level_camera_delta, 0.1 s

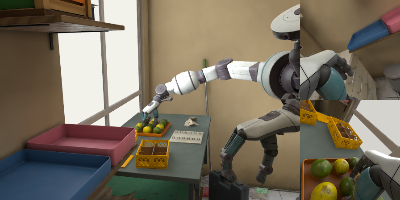R -13 533 1809, -3 100 -3, -85 -4 -53, 36, tips 22 19 153, 22 96 155, 9 54 93. L 220 301 614, -20 98 -4, 96 21 18, 59, tips 21 -18 154, 34 -97 155, 9 -98 155. Base. Camera 574, 0 19 98, 100 2 0

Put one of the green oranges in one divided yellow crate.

R501500500500500500499t500500500i500500500m500501500 L500500499500500500501t500500500i500499500 B500500500
